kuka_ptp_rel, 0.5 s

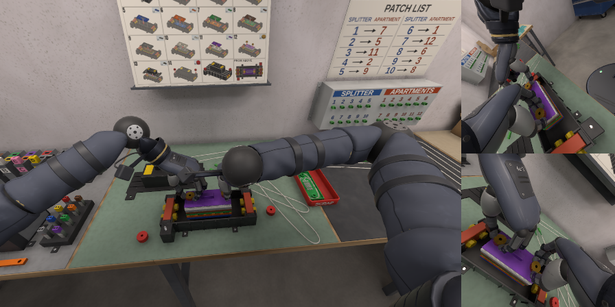R joints 89 45 -89 132 53 -95 97, 459 -138 99, 0 1 -100, 98 -20 0, 16, tips 15 32 124, 24 63 125, 6 62 125, -9 41 57, -21 41 52. L joints 79 19 -74 85 106 -76 -49, 487 -40 99, 0 0 -100, 36 93 0, 16, tips 17 -32 124, 24 -63 125, 6 -62 125, -10 -41 58, -21 -40 52. Torso joints 645. Base. Head -20 39. Camera 130 -30 518, 73 -27 -62, -35 -94 0

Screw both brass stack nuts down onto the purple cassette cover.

R: PTP_REL {A1 4.64, A2 -7.89, A3 -5.96, A4 -5.04, A5 6.86, A6 -9.10, A7 22.33}
R: GRIP(21.0)
R: SET_thumb({thumb_x -2.3, thumb_y -19.7, thumb_z 5.3})
R: SET_index({index_x 1.9, index_y 12.2, index_z 2.7})
R: SET_middle({middle_x 0.9, middle_y 10.7, middle_z 3.5})
R: SET_ring({ring_x 0.9, ring_y -1.0, ring_z 0.1})
L: PTP_REL {A1 1.18, A2 -6.15, A3 -1.01, A4 -10.80, A5 5.89, A6 -11.49, A7 -21.65}
L: GRIP(20.7)
L: SET_thumb({thumb_x 0.8, thumb_y 18.4, thumb_z 5.2})
L: SET_index({index_x 1.7, index_y -10.9, index_z 2.2})
L: SET_middle({middle_x -0.1, middle_y -10.1, middle_z 3.3})
L: SET_ring({ring_x -0.4, ring_y 0.3, ring_z 0.2})
SET_torso({t1 5.2})
